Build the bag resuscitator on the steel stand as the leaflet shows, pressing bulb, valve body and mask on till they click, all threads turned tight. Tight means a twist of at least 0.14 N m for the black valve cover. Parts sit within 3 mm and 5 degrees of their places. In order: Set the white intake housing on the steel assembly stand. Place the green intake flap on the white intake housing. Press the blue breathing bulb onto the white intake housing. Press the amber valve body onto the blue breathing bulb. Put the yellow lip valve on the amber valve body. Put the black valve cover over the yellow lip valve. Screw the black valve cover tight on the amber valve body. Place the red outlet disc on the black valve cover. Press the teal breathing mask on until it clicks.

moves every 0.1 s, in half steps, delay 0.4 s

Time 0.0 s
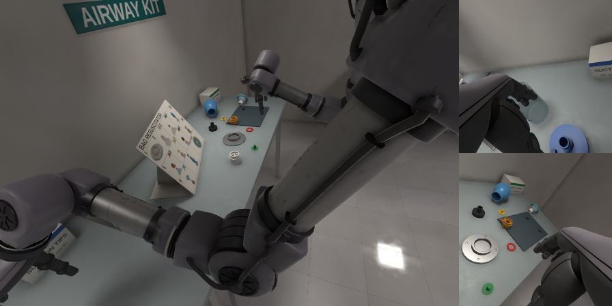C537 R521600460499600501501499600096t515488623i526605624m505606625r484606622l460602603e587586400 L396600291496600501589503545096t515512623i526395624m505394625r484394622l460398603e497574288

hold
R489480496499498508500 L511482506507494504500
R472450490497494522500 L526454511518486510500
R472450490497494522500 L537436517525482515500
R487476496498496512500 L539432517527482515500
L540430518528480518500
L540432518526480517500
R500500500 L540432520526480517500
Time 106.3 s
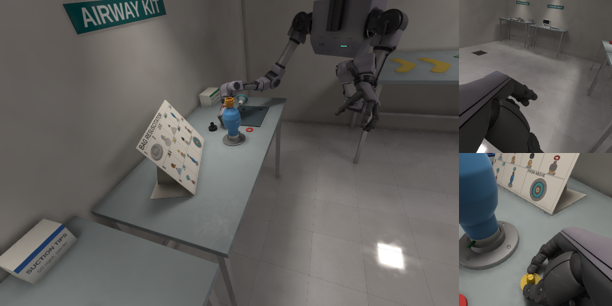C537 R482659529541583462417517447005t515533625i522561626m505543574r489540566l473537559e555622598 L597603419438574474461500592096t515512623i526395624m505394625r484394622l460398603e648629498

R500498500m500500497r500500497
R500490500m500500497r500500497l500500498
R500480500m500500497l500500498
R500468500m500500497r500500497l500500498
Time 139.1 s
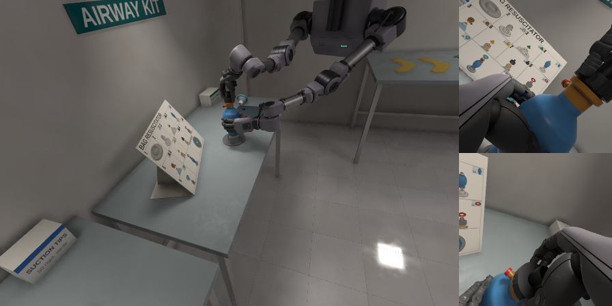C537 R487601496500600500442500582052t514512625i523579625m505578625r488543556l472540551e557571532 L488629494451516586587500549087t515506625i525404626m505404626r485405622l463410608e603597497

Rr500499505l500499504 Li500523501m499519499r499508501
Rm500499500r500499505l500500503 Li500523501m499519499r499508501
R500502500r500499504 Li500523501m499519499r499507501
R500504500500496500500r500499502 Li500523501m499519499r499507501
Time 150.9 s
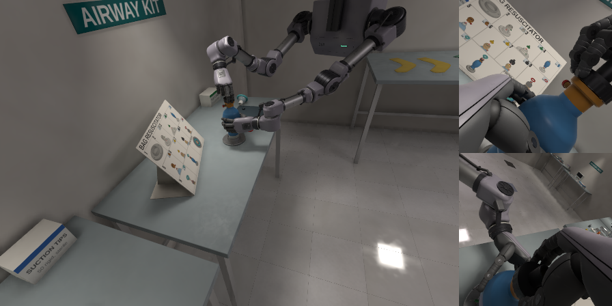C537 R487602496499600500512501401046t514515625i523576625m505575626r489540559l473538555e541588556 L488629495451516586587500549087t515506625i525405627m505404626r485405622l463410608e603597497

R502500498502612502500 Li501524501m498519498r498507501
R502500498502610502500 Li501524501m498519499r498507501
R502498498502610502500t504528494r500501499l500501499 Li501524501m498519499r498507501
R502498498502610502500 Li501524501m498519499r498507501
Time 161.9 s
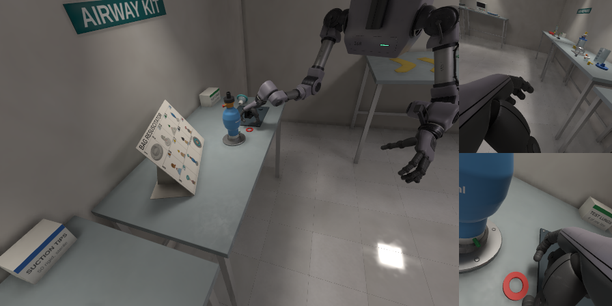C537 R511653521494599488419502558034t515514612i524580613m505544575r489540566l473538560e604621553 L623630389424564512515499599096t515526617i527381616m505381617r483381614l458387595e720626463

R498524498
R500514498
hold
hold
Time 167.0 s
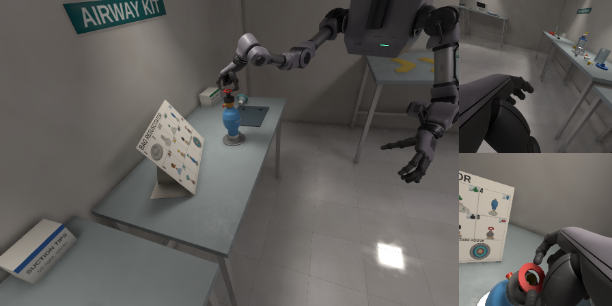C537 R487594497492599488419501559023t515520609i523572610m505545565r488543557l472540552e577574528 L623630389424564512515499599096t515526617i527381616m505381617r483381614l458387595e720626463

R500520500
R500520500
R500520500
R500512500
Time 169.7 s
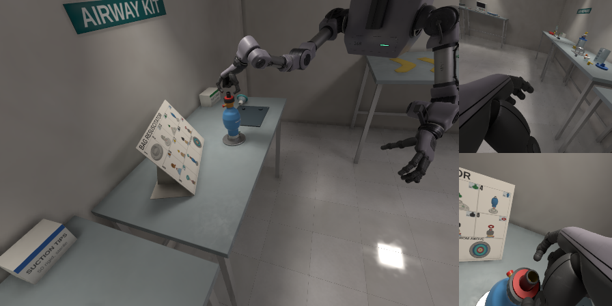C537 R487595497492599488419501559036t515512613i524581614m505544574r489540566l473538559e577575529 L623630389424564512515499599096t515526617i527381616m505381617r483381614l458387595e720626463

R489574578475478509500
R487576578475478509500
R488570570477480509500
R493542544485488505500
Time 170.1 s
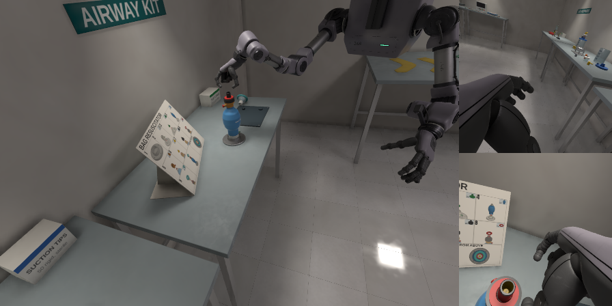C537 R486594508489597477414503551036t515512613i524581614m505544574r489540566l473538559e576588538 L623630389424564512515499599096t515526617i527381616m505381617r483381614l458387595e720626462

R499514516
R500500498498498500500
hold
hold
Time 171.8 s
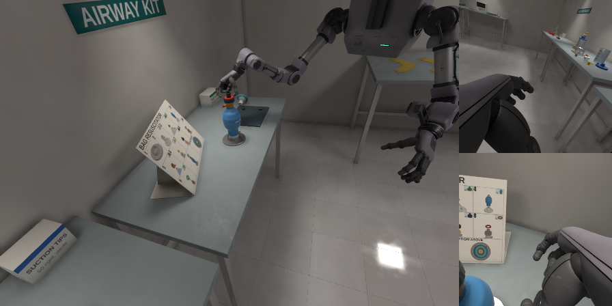C537 R483611525488589456406504534041t515509616i524586619m505543581r489540566l473538559e578608567 L623630389424564512515499599096t515526617i527381616m505381617r483381614l458387595e720626463

hold
hold
hold
B501501497
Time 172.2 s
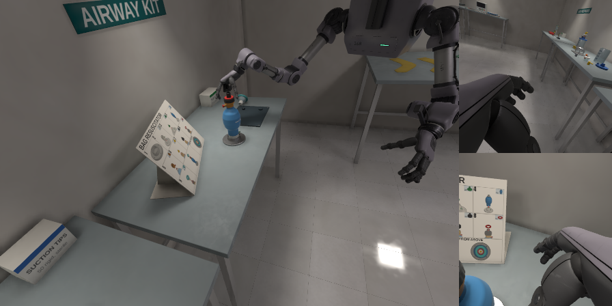C537 R483611525488589456406504534096t515489623i526605624m505599626r489540566l473538559e578608567 L623630389424564512515499599096t515526617i527381616m505381617r483381614l458387595e720626463

B504505487
B507512472
B511518457
B515523445
B517527436
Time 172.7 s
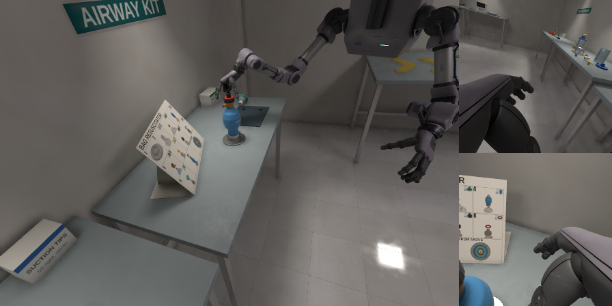C537 R483611525488589456406504534096t515488623i526605624m505606625r489540566l473538559e578608567 L623630389424564512515499599096t515526617i527381616m505381617r483381614l458387595e719626462

B519530430
B520531426
B520530427
B520529429
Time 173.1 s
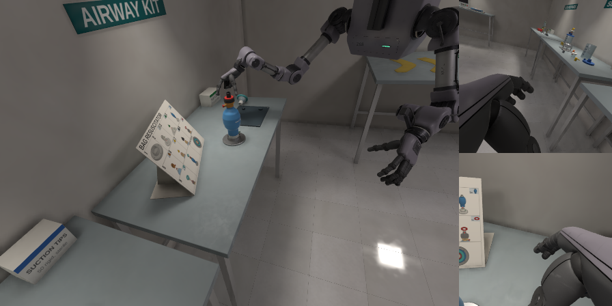C537 R483612540483589458411504544096t515488623i526605624m505606625r489540566l473538559e582608571 L606630389426564521526499596096t515526617i527381616m505381617r483381614l458387595e710626450

B518527435
B515523444
B511518456
B508513470
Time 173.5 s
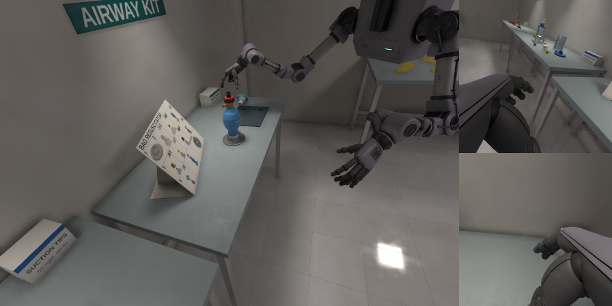C537 R487611567475589462422505562096t515488623i526605624m505606625r489540566l473538559e590608576 L575630393432564536546499589096t515526617i527381616m505381617r483381614l458387595e690626431

B504507484
hold
hold
hold
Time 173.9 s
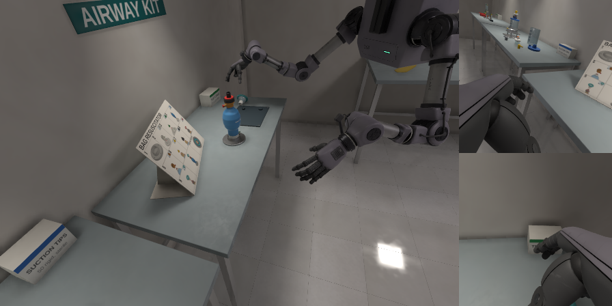C537 R494611587469589467434505575096t515488623i526605624m505606625r489540566l473538559e597608579 L551630401439564547561499579096t515526617i527381616m505381617r483381614l458387595e671626419

hold
hold
hold
hold
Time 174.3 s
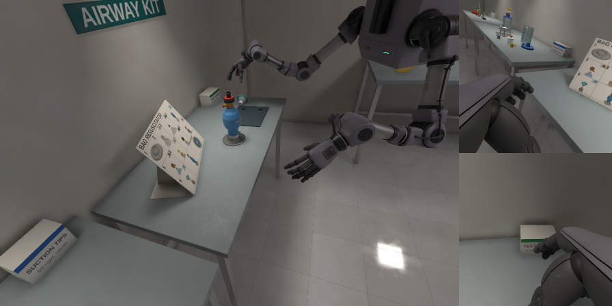C537 R495612591468589468436504577096t515488623i526605624m505606625r489540566l473538559e599608580 L548630403441564549563499578096t515526617i527381616m505381617r483381614l458387595e668626418

R511528530493490507500
R521556559482482513500
R531572577478478514500
R530568575476478516500
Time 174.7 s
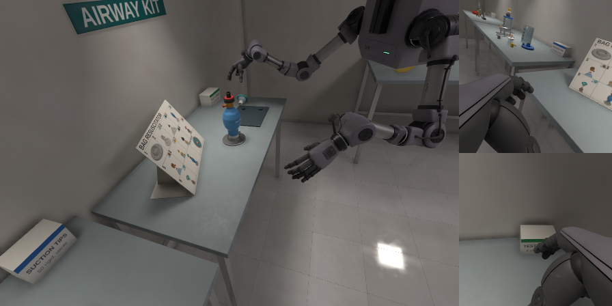C537 R495611591468589468436504577096t515488623i526605624m505606625r489540566l473538559e599608580 L548630403441564548563499578096t515526617i527381616m505381617r483381614l458387595e668626418

R526566571476478516500
R524568572475478514500
R527570575477478513500
R527566575477480513500
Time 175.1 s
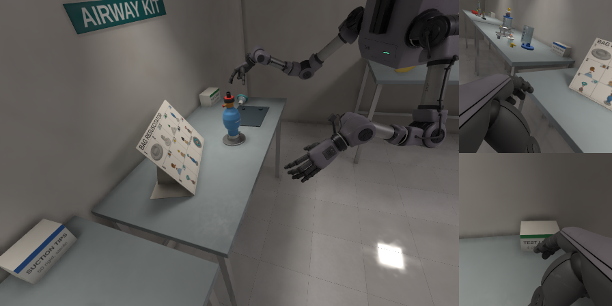C537 R499621601466583456428507569096t515488623i526605624m505606625r489540566l473538559e609611596 L548630403441564549563499578096t515526617i527381616m505381617r483381614l458387595e668626417

R523562571477482510500
R522558566478482509500
R514542546485486508500
R506516519
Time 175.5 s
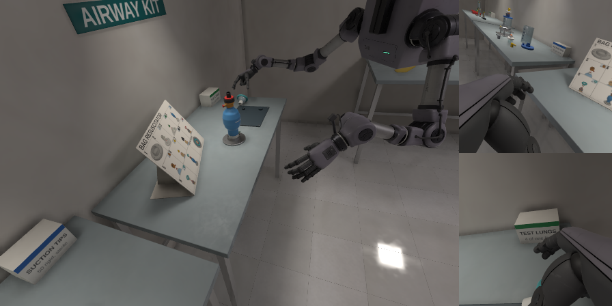C537 R504635615467570437417510554096t515488623i526605624m505606625r489540566l473538559e621606615 L548630403441564549563499578096t515526617i527381616m505381617r483381614l458387595e668626417

hold
hold
R499502499
R492508483500498494500
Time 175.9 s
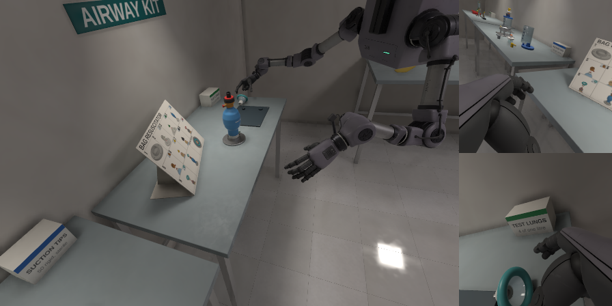C537 R509646627471557423410511542096t515488623i526605624m505606625r489540566l473538559e616599619 L547630403441564549563499578096t515526617i527381616m505381617r483381614l458387595e668626417

R485518465501494489500
R484522461500494492500
R488520465502496496500
R493520474
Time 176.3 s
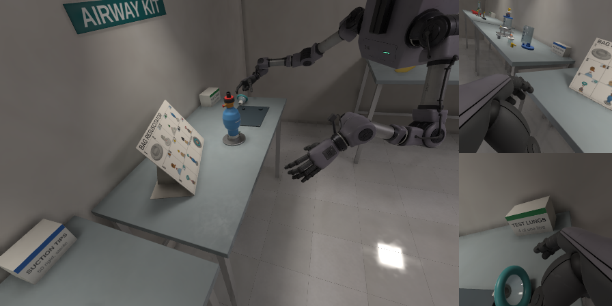C537 R509647627472558423410511541096t515488623i526605624m505606625r489540566l473538559e616599619 L548630403441564549563499578096t515526617i527381616m505381617r483381614l458387595e668626417

R494518478
R495510486
hold
hold
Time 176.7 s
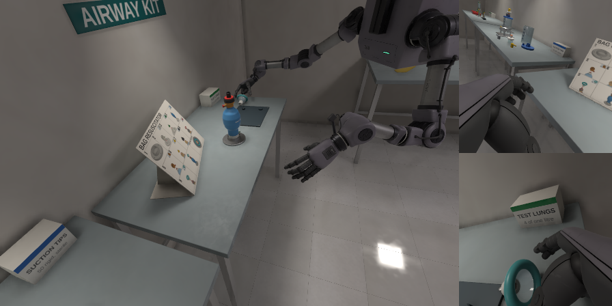C537 R506651619478559423409516538096t515488623i526605624m505606625r489540566l473538559e610600612 L547630403441564548563499578096t515526617i527381616m505381617r483381614l458387595e668626418

hold
hold
R499502496
R497504494
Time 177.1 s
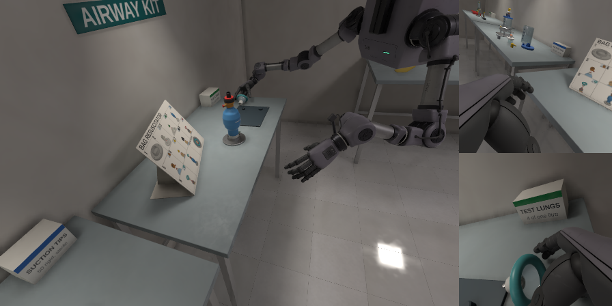C537 R505653617478560423409516538096t515488623i526605624m505606625r489540566l473538559e610601611 L547630403441564548563499578096t515526617i527381616m505381617r483381614l458387595e668626418

hold
hold
hold
Rt500506501i500498500m500498500
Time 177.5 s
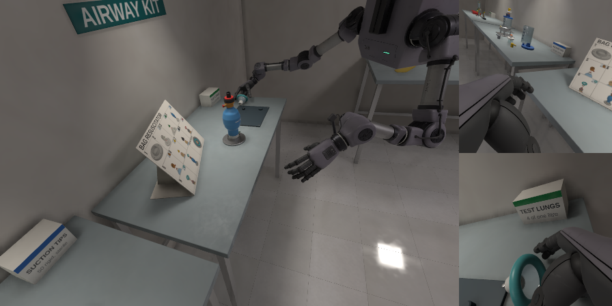C537 R505653617478560423409516538096t515488623i526605624m505606625r489540566l473538559e610601611 L548630403441564549563499578096t515526617i527381616m505381617r483381614l458387595e668626417

Rt500509501i500495501m500495500
Rm500495500
Rt500506500i499494500m500495500
Rt500506500i499494500m500495500
Rt500506500m500495500
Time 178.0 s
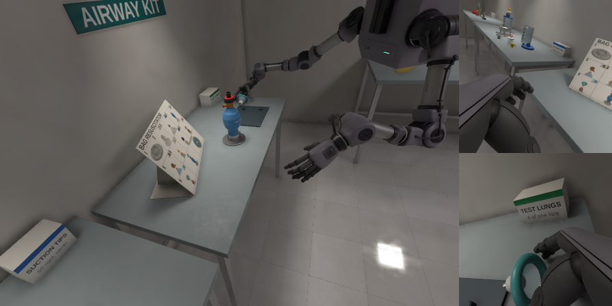C537 R505654616478560423409516538096t515489623i526605625m505606625r489540566l473538559e610601610 L548630403441564549563499578096t515526617i527381616m505381617r483381614l458387595e668626417

Rt500507500i499495500m500495500
Rt500507500i499494500m500495500
Rt500502500i500499500m500495500
Rt500503500i500499500m500499500
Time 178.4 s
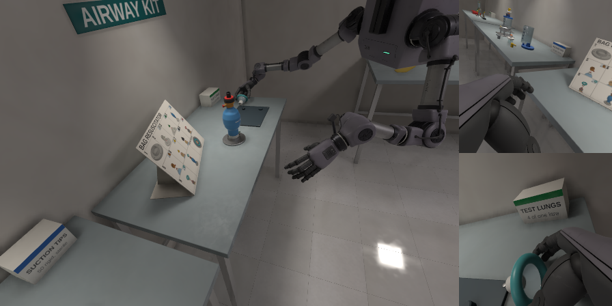C537 R505654616478560423409516538084t515499624i525597625m505599625r489540566l473538559e610601610 L548630403441564549563499578096t515526617i527381616m505381617r483381614l458387595e668626417

Rt501510501i500496501m500497500r500500499
Rt501517500i499491501m500494500r500500497l500500497
R500498500t501521500i499489501m500491500
R500488500t501520499r500500497
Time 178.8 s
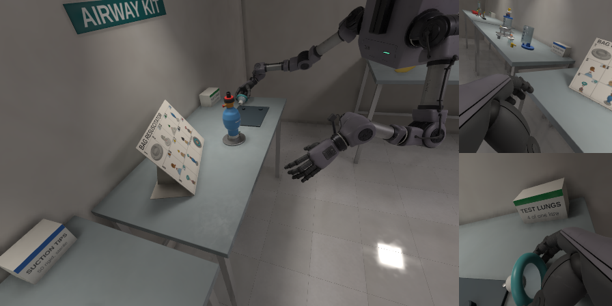C537 R505654616478560423409516538077t515502624i525594625m505594625r489540566l473538559e610601610 L548630403441564549563499578096t515526617i527381616m505381617r483381614l458387595e668626417

R500476497r500500497l500500498
R499458493501498499500l500500498
R495444483504494499500r500500497l500500498
R488440460511484501500
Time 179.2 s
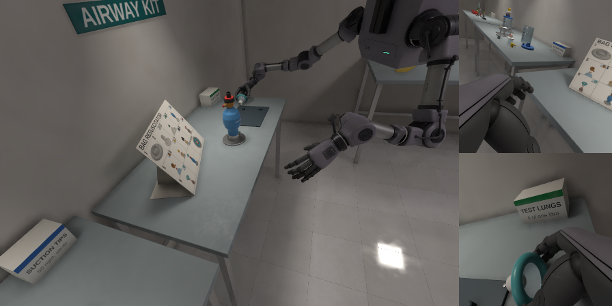C537 R505653616478560423409516538074t514505624i525594625m505594625r489540563l473538557e610601610 L548630403441564549563499578096t515526617i527381616m505381617r483381614l458387595e668626417

R482446435518476502500t502519499r500501497l500501498
R477446421524472503500
R479450422523472501500
R480450424523472501500r500501498l500501498
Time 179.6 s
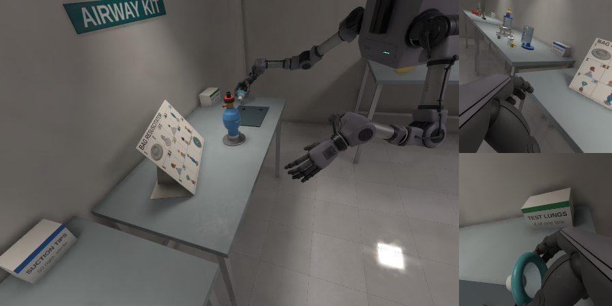C537 R505644614481562424408515536074t514505624i525594625m505594625r489540560l473538554e613602613 L548630403441564549563499578096t515526617i527381616m505381617r483381614l458387595e668626417

R480452427523472501500
R479450422524470503500
R479448420524470503500
R479450420525472501500
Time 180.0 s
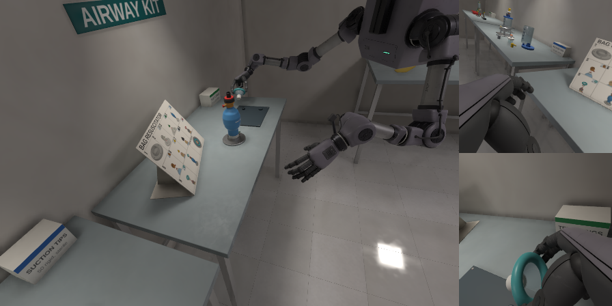C537 R501633598494574433402509518074t514505624i525594625m505594625r488541557l473539553e608602607 L548630403441564548563499578096t515526617i527381616m505381617r483381614l458387595e668626418

R480450421524472500500
R482450420522470504500
R482450420522470507500
R482452422522472507500
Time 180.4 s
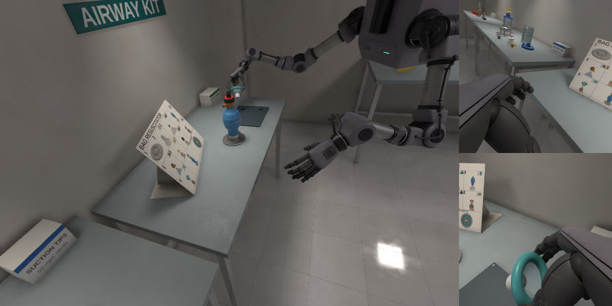C537 R497623582506584447400506499074t515505624i525594625m505594625r488542556l472540551e598600595 L547630403441564548563499578096t515526617i527381616m505381617r483381614l458387595e668626418

R482450420521472508500
R482450420522472510500
R483452421521472511500
R485450420520472514500
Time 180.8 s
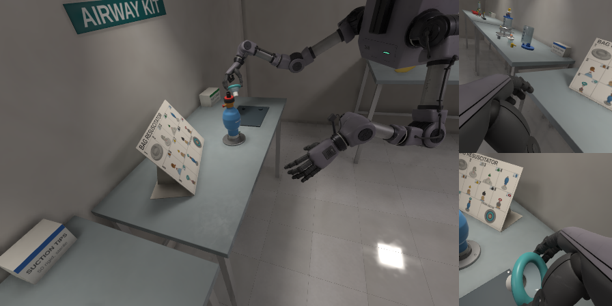C537 R493613566512592464402505479074t515505624i525594625m505594625r488542556l472540551e588594580 L548630403441564548563499578096t515526617i527381616m505381617r483381614l458387595e668626418

R484452423519472515500
R484452423517472517500
R484452423516472515500
R484452423517472517500
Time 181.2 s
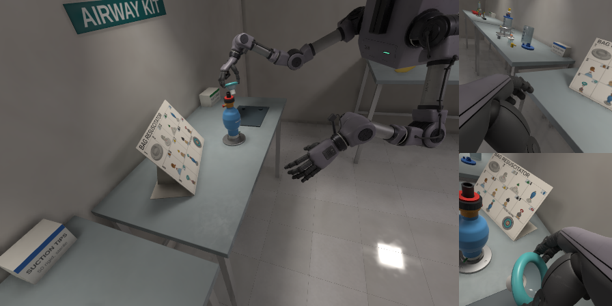C537 R489602549511598482409502459074t515505624i525594625m505594625r488542556l472540551e581585564 L548630403441564548563499578096t515526617i527381616m505381617r483381614l458387595e668626418

R486452421517472517500
R486454421517472517500
R484452423517472517500
R486452424517472517500
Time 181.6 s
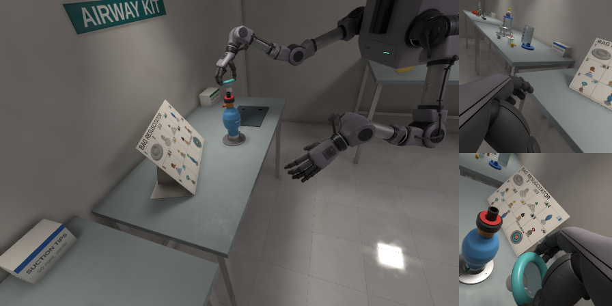C537 R486592533502600496419499441074t515505624i525594625m505594625r488542556l472540551e578575552 L548630403441564548563499578096t515526617i527381616m505381617r483381614l458387595e668626418

R487456431516474515500
R493474456511484509500
R498490486
R500500500
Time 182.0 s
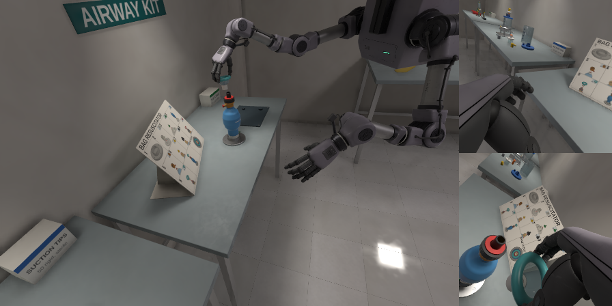C537 R482582517489599509433499425074t515505624i525594625m505594625r488542556l472540551e577562541 L548630403441564548563499578096t515526617i527381616m505381617r483381614l458387595e668626418

hold
R500502497
R508502482501500499500
R517504468
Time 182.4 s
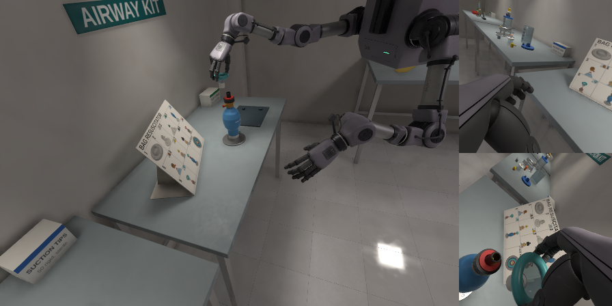C537 R481577510483598514441501419074t515505624i525594625m505594625r488542556l472540551e577551535 L548630403441564549563499578096t515526617i527381616m505381617r483381614l458387595e668626418

R521504460504500499500
R522506459506500497500
R522504459504500496500
R519504461503500497500
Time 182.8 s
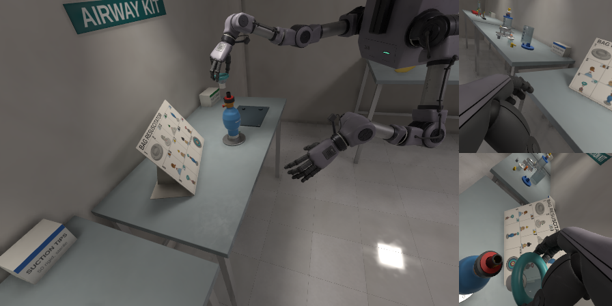C537 R482577507483598514441501419074t515505624i525594625m505594625r488542556l472540551e578551535 L547630403441564549563499578096t515526617i527381616m505381617r483381614l458387595e668626417

R513502475
hold
hold
hold
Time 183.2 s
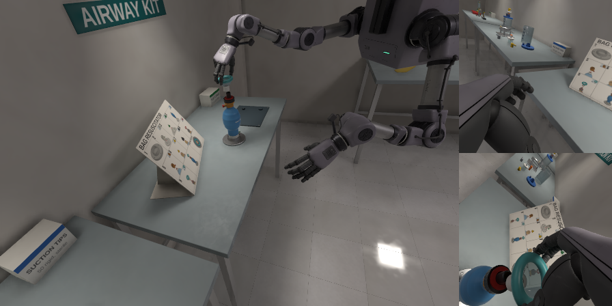C537 R486579499485597517441505419074t515505624i525594625m505594625r488542556l472540551e580553529 L548630403441564548563499578096t515526617i527381616m505381617r483381614l458387595e668626418

R500506500
R500514500
R500520500503500500500
R500520500
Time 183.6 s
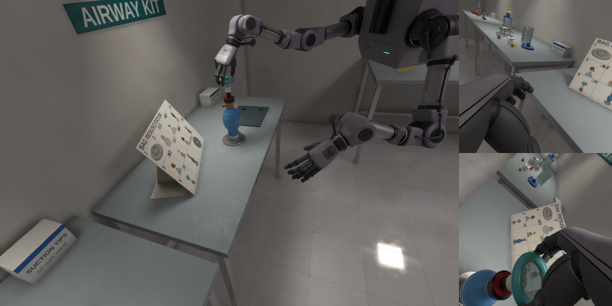C537 R487579497485597518441505419074t515505624i525594625m505594625r488542556l472540551e581554527 L547630403441564549563499578096t515526617i527381616m505381617r483381614l458387595e668626418

R500522500500500500500
R500520500
R500512500
hold
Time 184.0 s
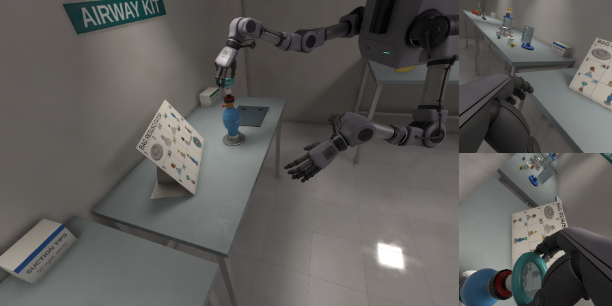C537 R487582497485597519441506420074t515505624i525594625m505594625r488542556l472540551e581556527 L548630403441564549563499578096t515526617i527381616m505381617r483381614l458387595e668626417

hold
hold
Rt501509500i499494501m500495500
Rt501500500i500500501m500499500
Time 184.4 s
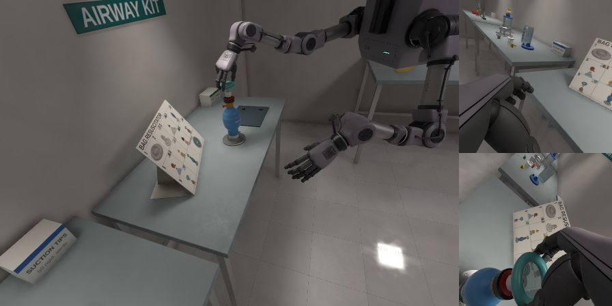C537 R487585497485597518441506420074t515505624i525594625m505594625r488542556l472540551e581558527 L547630403441564549563499578096t515526617i527381616m505381617r483381614l458387595e668626417

Rt500499500i500501500m500501500
hold
Rt499500500i500501499m500502500
Ri500502500
Rt500496500i500505500m500505500r500500501
Rt501490500i501507500m500508500r500499505l500499504
Ri500505500m500506500l501498505
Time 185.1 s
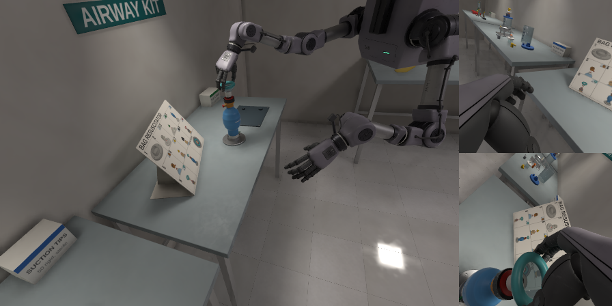C537 R487585497485597518441506420078t515503624i525595625m505595625r488542556l472540551e581558527 L548630403441564549563499578096t515526617i527381616m505381617r483381614l458387595e668626417

Ri500501500m500502500r500499505l501498506
Ri500498500m500498500r500499505l500499505
Rr500499505
R500492500
R500478500497502497500
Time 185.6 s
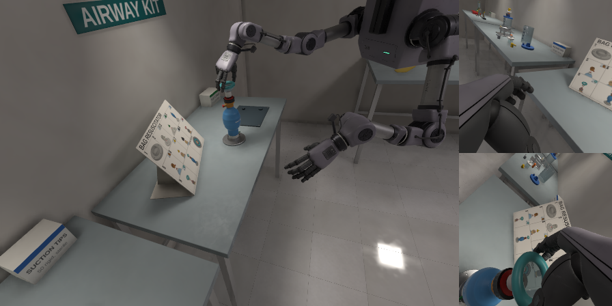C537 R487585497485597518441506420094t515494624i526603625m505603625r488541560l473538554e581558527 L548630403441564549563499578096t515526617i527381616m505381617r483381614l458387595e668626417

R497472500491508492500r500500501
R494476503482516489500
R493484504477520486500
R493488504475522484500
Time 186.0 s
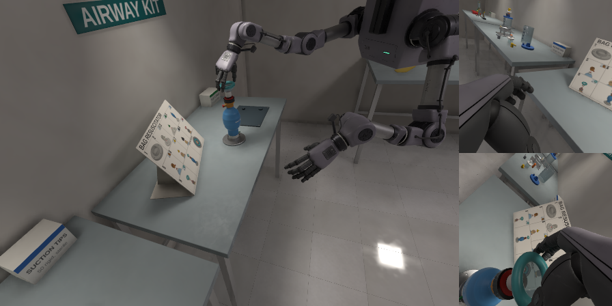C537 R488585497485597518441506420094t515492624i525601625m505601625r489540565l473537559e581558527 L548630403441564549563499578096t515526617i527381616m505381617r483381614l458387595e668626417

R496490501481518488500
hold
hold
hold
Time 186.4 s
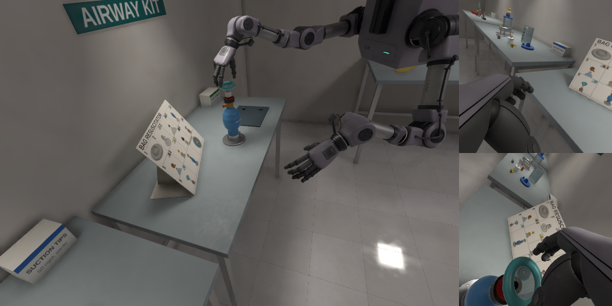C537 R487580497494599508433502425094t515492624i525601625m505601625r489540566l473537559e580552529 L548630403441564549563499578096t515526617i527381616m505381617r483381614l458387595e668626417

hold
Rt500503500i500497500m500498500
Rt500506500i499494500m500495500
Rt500509500i499491500m500492500
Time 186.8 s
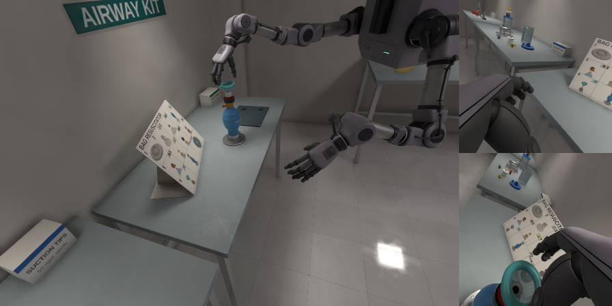C537 R487579496500600500428500431094t515492624i525601625m505601625r489540566l473537559e579549531 L548630403441564549563499578096t515526617i527381616m505381617r483381614l458387595e668626417

Rt500510500i499490500m500490500
Rt500511500i499489500m500489500
Rt500511500i499489500m500489500
Rt500511500i499494500m500489500
Rt500504500i500495500m500495500
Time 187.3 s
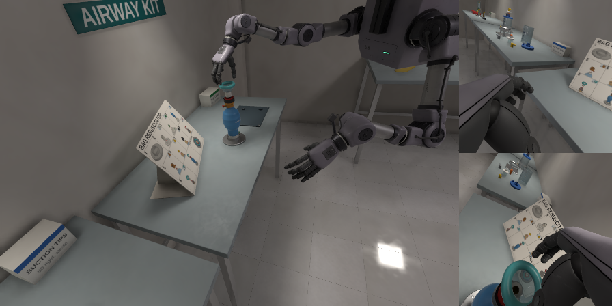C537 R487579496500600500428500431079t515500624i525593625m505595625r489540566l473537559e579549531 L548630403441564549563499578096t515526617i527381616m505381617r483381614l458387595e668626417

Rt500503500i500496500m500495500
Ri500498500m500499500
Rt500507499i500496500m500496499r500500498l500500499
Rt500501500i500499500m500499500r500501500l500500501
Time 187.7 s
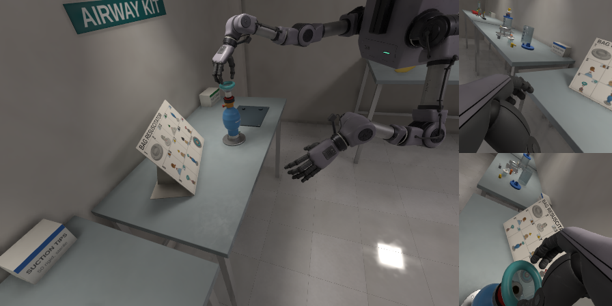C537 R487579496500600500428500431054t515513624i524582625m505581625r489540566l473537559e579549531 L548630403441564549563499578096t515526617i527381616m505381617r483381614l458387595e668626418

R500502500t500504500i500497500m500497500r500501500l500501500
R500508500t500498500i500501500m500501500r500500501l500500501
R500514500500500497500t500499500m500501500
R500516500
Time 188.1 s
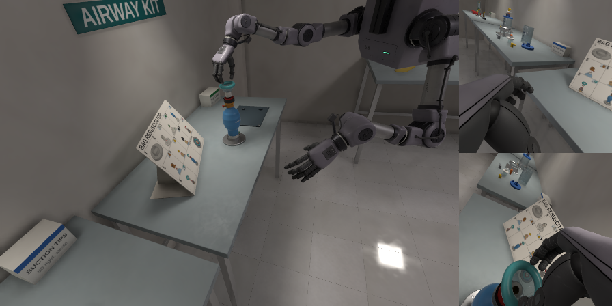C537 R487579496500600500428500431047t515517624i523578625m505578625r489540565l473537559e579549531 L548630403441564549563499578096t515526617i527381616m505381617r483381614l458387595e668626417

R501514501500500500500
R504516502
R507522502
R510526502
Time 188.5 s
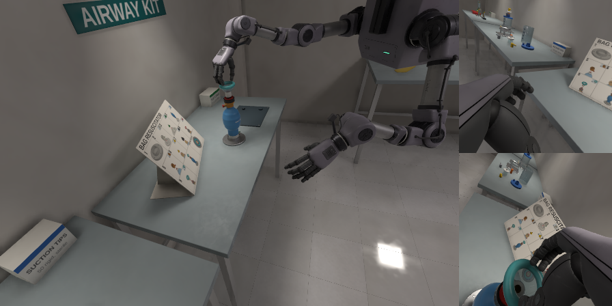C537 R487581496501600500428500431047t515516624i523578625m505578625r489540566l473537560e579549531 L548630403441564549563499578096t515526617i527381616m505381617r483381614l458387595e668626417

R510532502m500500501
R510538502
R511542503t500500501
R513544502t500500501i500501501
